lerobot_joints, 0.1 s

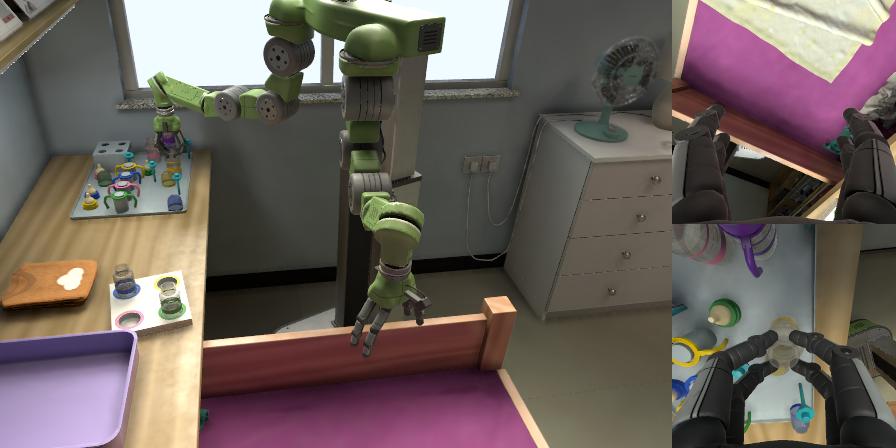R joints 60 16 53 28 140 119 -75, 341 -650 100, 0 0 -100, -91 42 0, 11, tips 19 -13 146, 18 13 145, -18 14 145, -18 -14 145. L joints 65 -18 84 49 115 154 -123, 253 568 194, 0 0 -100, 99 13 0, 126, tips 18 74 147, 18 -74 147, -18 -74 147, -18 74 147. Torso joints 717. Base. Camera 789 1202 977, -45 -71 -54, -86 52 3
{"right_j1.pos": 60.0, "right_j2.pos": 15.5, "right_j3.pos": 52.9, "right_j4.pos": 28.1, "right_j5.pos": 139.5, "right_j6.pos": 119.2, "right_j7.pos": -75.4, "right_grip.pos": 9, "right_thumb_x.pos": 19.1, "right_thumb_y.pos": -13.5, "right_thumb_z.pos": 145.5, "right_index_x.pos": 18.4, "right_index_y.pos": 13.5, "right_index_z.pos": 145.3, "right_middle_x.pos": -18.4, "right_middle_y.pos": 14.3, "right_middle_z.pos": 145.2, "right_ring_x.pos": -18.4, "right_ring_y.pos": -14.1, "right_ring_z.pos": 145.4, "left_j1.pos": 65.2, "left_j2.pos": -18.0, "left_j3.pos": 84.5, "left_j4.pos": 48.5, "left_j5.pos": 115.1, "left_j6.pos": 153.6, "left_j7.pos": -122.5, "left_grip.pos": 100, "left_thumb_x.pos": 18.4, "left_thumb_y.pos": 74.0, "left_thumb_z.pos": 146.6, "left_index_x.pos": 18.4, "left_index_y.pos": -74.1, "left_index_z.pos": 146.5, "left_middle_x.pos": -18.4, "left_middle_y.pos": -74.1, "left_middle_z.pos": 146.5, "left_ring_x.pos": -18.4, "left_ring_y.pos": 74.1, "left_ring_z.pos": 146.5, "t1.pos": 717.3, "forward.pos": 0.0, "left.pos": 0.0, "turn_left.pos": 0.0}

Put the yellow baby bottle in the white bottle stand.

{"right_j1.pos": 60.0, "right_j2.pos": 15.3, "right_j3.pos": 54.4, "right_j4.pos": 27.9, "right_j5.pos": 138.6, "right_j6.pos": 120.8, "right_j7.pos": -76.3, "right_grip.pos": 0, "right_thumb_x.pos": 18.7, "right_thumb_y.pos": -8.2, "right_thumb_z.pos": 143.5, "right_index_x.pos": 18.4, "right_index_y.pos": 5.6, "right_index_z.pos": 142.5, "right_middle_x.pos": -18.4, "right_middle_y.pos": 6.7, "right_middle_z.pos": 142.4, "right_ring_x.pos": -18.4, "right_ring_y.pos": -6.0, "right_ring_z.pos": 142.3, "left_j1.pos": 65.2, "left_j2.pos": -18.0, "left_j3.pos": 84.5, "left_j4.pos": 48.5, "left_j5.pos": 115.2, "left_j6.pos": 153.5, "left_j7.pos": -122.5, "left_grip.pos": 100, "left_thumb_x.pos": 18.4, "left_thumb_y.pos": 74.0, "left_thumb_z.pos": 146.6, "left_index_x.pos": 18.4, "left_index_y.pos": -74.1, "left_index_z.pos": 146.5, "left_middle_x.pos": -18.4, "left_middle_y.pos": -74.1, "left_middle_z.pos": 146.5, "left_ring_x.pos": -18.4, "left_ring_y.pos": 74.1, "left_ring_z.pos": 146.5, "t1.pos": 717.3, "forward.pos": 0.0, "left.pos": 0.0, "turn_left.pos": 0.0}
